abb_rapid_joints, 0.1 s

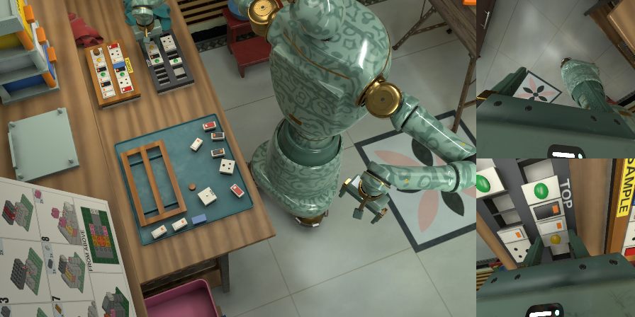R joints 84 101 -103 81 -102 72 -108, 277 -679 810, 0 0 -100, 91 -42 0, 48. L joints 63 93 -43 135 138 -118 83, 329 378 987, 0 0 -100, 0 -100 0, 110. Torso joints 270. Base. Camera 929 443 2214, -34 -32 -89, -70 72 1
T_ROB_R: MoveAbsJ [83.5,101.1,-102.8,81.1,-101.9,72.4,-107.5], vmax, fine, tool0;
T_ROB_R: g_MoveTo 47.7;
T_ROB_L: MoveAbsJ [62.9,92.7,-42.7,135.0,138.0,-118.0,83.2], vmax, fine, tool0;
T_ROB_L: g_MoveTo 110.0;
Set_torso [270.0];
Set_base [0.0,0.0,0.0];

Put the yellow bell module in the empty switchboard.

T_ROB_R: MoveAbsJ [83.5,101.3,-102.5,81.6,-102.2,72.7,-107.4], vmax, fine, tool0;
T_ROB_R: g_MoveTo 57.7;
T_ROB_L: MoveAbsJ [62.8,92.8,-42.8,135.0,137.9,-117.8,82.9], vmax, fine, tool0;
Set_base [-0.1,-0.1,0.0];
